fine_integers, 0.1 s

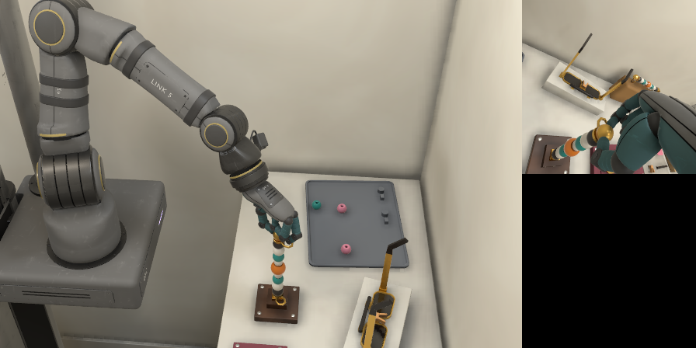R 427 -66 1003, 0 0 -100, 80 -60 0, 8, tips 14 25 91, 15 52 92, 6 38 53. Base. Camera 455 -868 1824, -6 76 -65, 100 7 0
42706,-6615,100289,-28121,-13986,4,781,1422,2455,9056,1479,5186,9197,572,3806,5260,0,0,0

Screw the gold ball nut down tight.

42649,-6529,99883,-31095,-4477,-8,0,1547,3305,8678,1627,4313,8777,572,3808,5250,-3,0,0
